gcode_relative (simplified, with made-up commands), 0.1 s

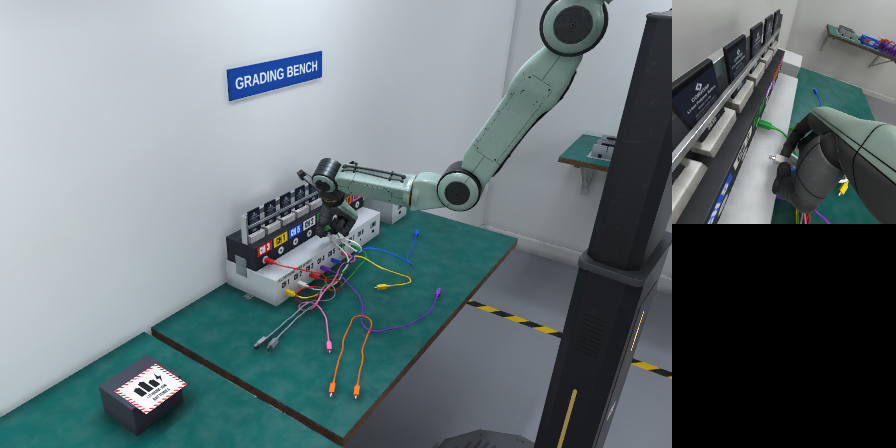R 640 82 115, 28 18 -94, -7 -98 -21, 0, tips 21 41 128, 26 66 132, 8 54 76, -14 52 67. Base. Camera -300 1133 860, 58 -68 -45, -75 -66 2

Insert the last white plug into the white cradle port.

G91 G1 X7.9 Y1.7 Z-2.0 A0.0 B0.0 C0.0 S0.3
